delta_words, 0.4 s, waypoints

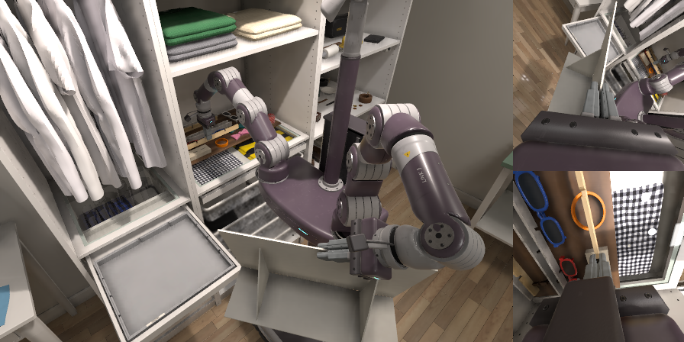R -272 804 1283, -1 100 2, 63 2 -78, 5. L 120 497 355, -63 65 42, 18 -40 90, 7. Base. Camera 959, -2 63 78, 100 4 0

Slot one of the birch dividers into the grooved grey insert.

R right 1 up 2 near 2 tipaway 0 close 4 L right 2 near 3 tipaway 0 close 7 B511595499
